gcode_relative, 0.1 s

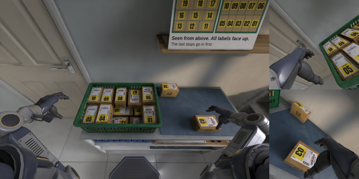R 384 -510 126, 0 1 -100, 100 -2 0, 96, tips 15 -15 121, 21 105 125, 4 109 124, -12 110 121, -27 102 103. L 382 382 277, 25 -1 -97, -97 -1 -25, 90, tips 15 6 125, 21 -99 125, 4 -99 125, -13 -99 121, -28 -100 105. Base. Head 0 50. Camera 109 -1 749, 64 0 -77, 0 -100 0

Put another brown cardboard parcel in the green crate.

T1 G91 G1 X0.0 Y0.5 Z-1.8
T2 G91 G1 X0.1 Y0.3 Z-0.2 A0.0 B0.0 C0.0 S90.4
